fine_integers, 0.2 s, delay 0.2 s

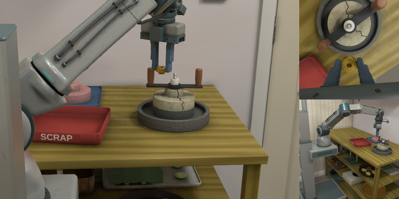R 503 -346 173, 1 -1 -100, -57 -82 0, 30. Base. Camera -789 -176 519, 94 -10 -32, -10 -99 2
50342,-34579,17347,29923,-9454,156,3036,0,0,0

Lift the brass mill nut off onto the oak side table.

44840,-29920,10453,28405,-13330,35,31,2,0,-2
